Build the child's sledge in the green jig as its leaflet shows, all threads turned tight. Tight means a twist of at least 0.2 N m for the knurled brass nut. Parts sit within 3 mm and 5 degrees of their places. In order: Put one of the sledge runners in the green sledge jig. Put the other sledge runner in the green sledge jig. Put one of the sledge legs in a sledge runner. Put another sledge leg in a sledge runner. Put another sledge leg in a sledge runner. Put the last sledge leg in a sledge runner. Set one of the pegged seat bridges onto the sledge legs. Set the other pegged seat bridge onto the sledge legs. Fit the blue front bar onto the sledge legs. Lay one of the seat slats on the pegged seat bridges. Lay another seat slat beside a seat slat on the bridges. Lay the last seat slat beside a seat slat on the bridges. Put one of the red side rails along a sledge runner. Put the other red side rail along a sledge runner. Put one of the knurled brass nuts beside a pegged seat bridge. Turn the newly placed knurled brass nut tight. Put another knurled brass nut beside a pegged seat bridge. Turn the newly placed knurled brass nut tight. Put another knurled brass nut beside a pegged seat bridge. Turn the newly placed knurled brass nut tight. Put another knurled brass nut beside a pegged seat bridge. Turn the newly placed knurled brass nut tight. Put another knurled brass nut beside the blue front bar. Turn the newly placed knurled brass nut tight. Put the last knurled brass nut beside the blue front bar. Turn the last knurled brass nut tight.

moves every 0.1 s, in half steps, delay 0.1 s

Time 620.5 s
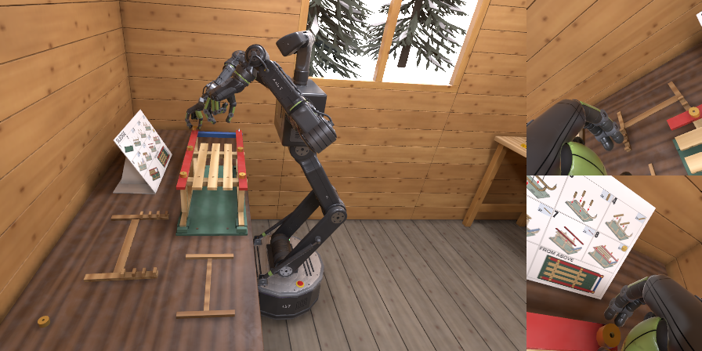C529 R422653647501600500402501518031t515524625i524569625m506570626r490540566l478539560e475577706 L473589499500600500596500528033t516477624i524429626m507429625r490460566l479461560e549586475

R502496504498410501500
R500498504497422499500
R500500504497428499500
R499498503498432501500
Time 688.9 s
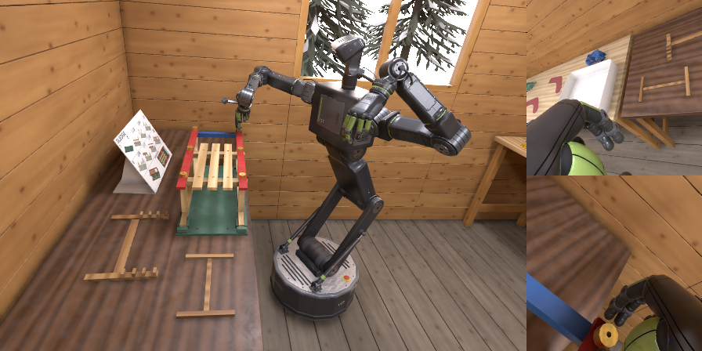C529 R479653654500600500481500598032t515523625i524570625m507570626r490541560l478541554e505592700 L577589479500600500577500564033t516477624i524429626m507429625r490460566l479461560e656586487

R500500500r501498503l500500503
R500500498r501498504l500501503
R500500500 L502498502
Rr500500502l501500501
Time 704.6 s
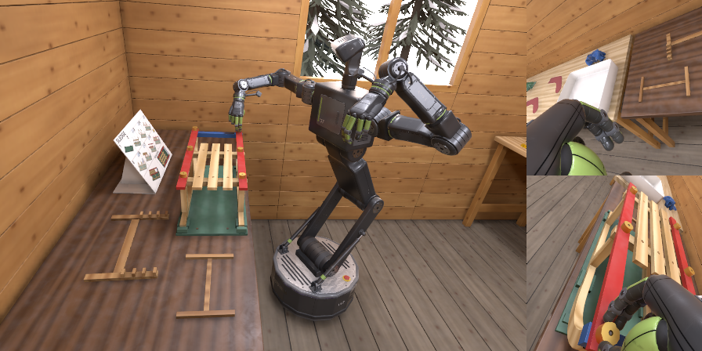C529 R479653654500600500493500400019t515531624i524565625m506564625r490541564l479540557e536600725 L577589479500600500577500564033t516477624i524429626m507429625r490460566l479461560e656586487

R502498500500550500500r500500497l501501498
R504498500500572500500l501501498e543498519
R504496500500550500500i498490497r500500497l501501498
R502496500500518500500t502520493i498489497l500500498
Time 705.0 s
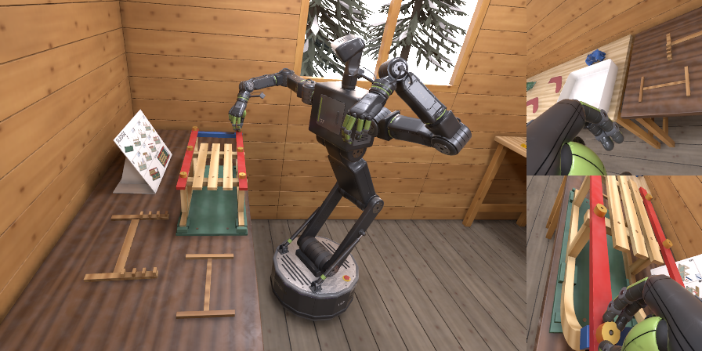C529 R480653654500600500459500409018t514531624i524564625m505564625r490541561l479541555e541599727 L577589479500600500577500564033t516477624i524429626m507429625r490460566l479461560e656586487

Rt504522492m500488495r500501497l500500498
Rl500500498
Rr500501498l500501498
hold
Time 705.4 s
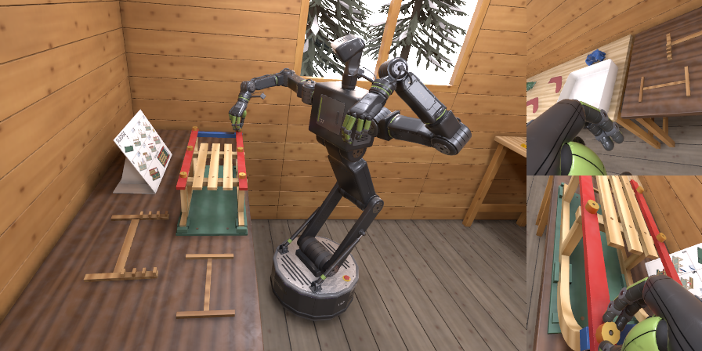C529 R479653654500600500456500410018t515531624i524564625m505564625r490541558l479541552e543599728 L577589479500600500577500564033t516477624i524429626m507429625r490460566l479461560e656586487

Rt503522492i498488496r499501499
hold
R502496500
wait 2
R502496500500532500500
R504496498500564500500
R504496498500566502500t503519494i498490497m500491497r500501499
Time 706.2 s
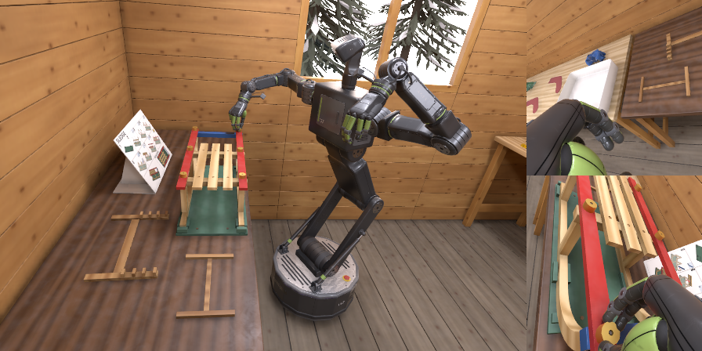C529 R479653654500600500449500414018t515531624i524564625m505563625r490542557l478542551e543599728 L577589479500600500577500564033t516477624i524429626m507429625r490460566l479461560e656586487

R502496500500538502500t503521493i498489497m500489496
Rt504522492
R500496500
hold
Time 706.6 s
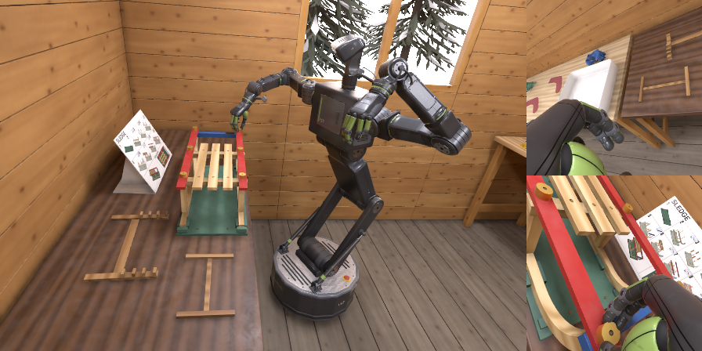C529 R480653653500600500425500434018t513531624i524564625m506564625r490543556l478542551e546598729 L577589479500600500577500564033t516477624i524429626m507429625r490460566l479461560e656586487

R502496500500512500500
R502498500500542498500e494506500
R502498500500566498500
R502496500500556500500t506522492i497488496m500488495
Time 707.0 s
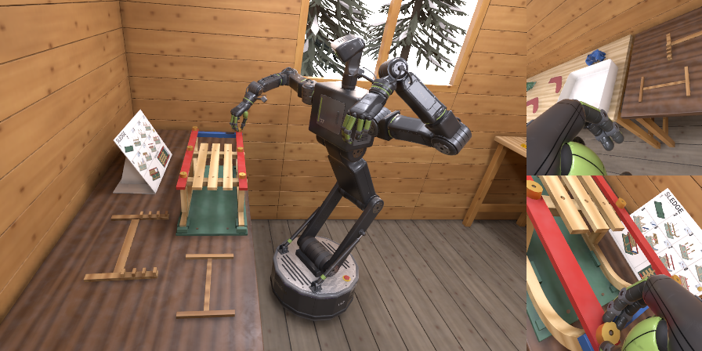C529 R480653653500600500417500444018t513532624i524564625m506564625r490543556l478542551e545598729 L577589479500600500577500564033t516477624i524429626m507429625r490460566l479461560e656586487

R500496500500526502500
hold
hold
R502496500502540500500t509522492i498489496
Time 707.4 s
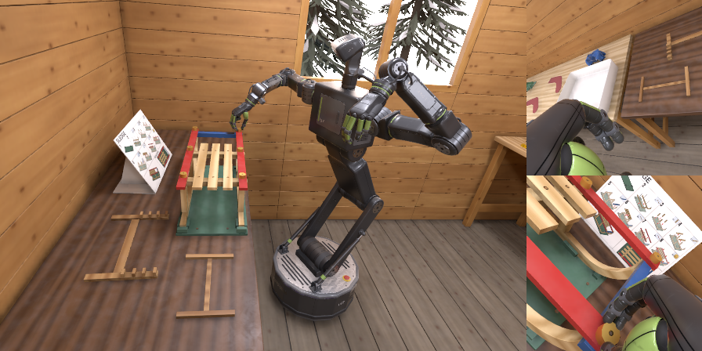C529 R480653653499600500406499466018t512531624i524564625m506564625r490543556l478542551e543598728 L577589478500600500577500564033t516477624i524429626m507429625r490460566l479461560e656586487

R500496500500576500500
R500496500500562500500
R500496500500528500500
Rt511523492
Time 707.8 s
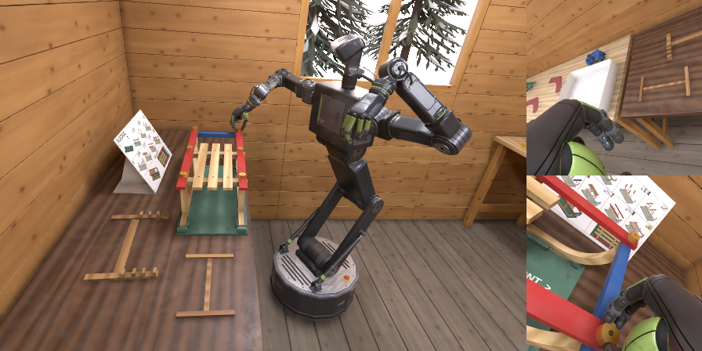C529 R480653653500600500400500500017t511531624i524563625m506564625r490543556l478542551e535599725 L577589478500600500577500564033t516477624i524429626m507429625r490460566l479461560e656586487

hold
R502496502500504500500
R502496500500532500500t513523492
R500496500502566500500
